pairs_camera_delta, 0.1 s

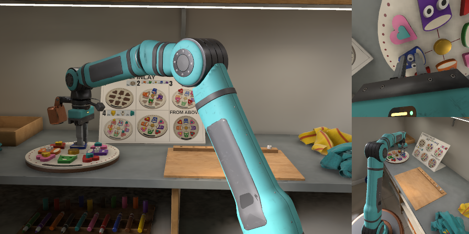R -337 86 1426, -1 98 19, -24 18 -95, 23. Camera 404, 2 -98 -19

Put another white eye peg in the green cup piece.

position x=+0 y=-6 z=-1 rotation rx=+0.1 ry=+0.0 rz=+0.0
